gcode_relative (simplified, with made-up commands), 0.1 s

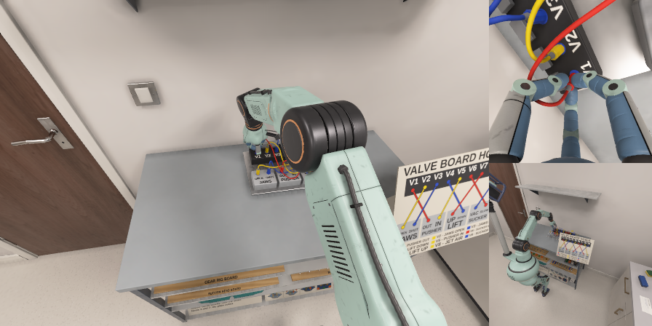R 666 86 935, 23 -14 -96, -51 83 -24, 6, tips 0 -11 146, 9 4 145, -10 7 146. Base. Camera 49 201 1523, 68 -7 -73, -10 -99 0

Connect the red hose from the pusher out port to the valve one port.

G91 G1 X-0.1 Y0.2 Z-1.8 A0.0 B0.0 C0.0 S16.8
